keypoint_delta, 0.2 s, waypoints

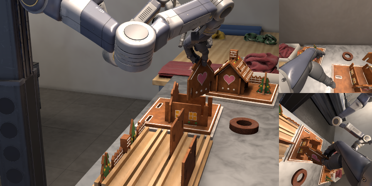R 201 303 1167, 39 87 30, -72 9 68, 2, tips 16 41 123, 20 58 124, 4 56 122, -10 40 66, -22 39 60. L 219 303 1451, 5 86 -50, -100 0 -9, 96, tips 15 12 123, 21 -106 124, 4 -106 125, -13 -107 122, -28 -104 102. Base. Camera 559, 0 33 94, 100 0 0

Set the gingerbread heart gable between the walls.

R514502510486501517489501507t501515494i500492497m501494497r500500500l501500500 L500500500 B500500500
